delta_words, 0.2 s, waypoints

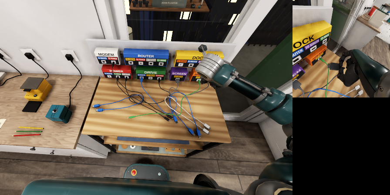R 315 489 402, -5 97 25, 99 2 14, 0, tips 17 38 107, 23 52 108, 7 45 62, -10 43 56, -22 42 50. Base. Head 3 57. Camera 665, 0 84 54, 100 0 0

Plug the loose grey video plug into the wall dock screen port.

R left 1 down 1 away 11 cw 8 open 1t502508496i497494496r500499500l501500500 B500500500 E499500
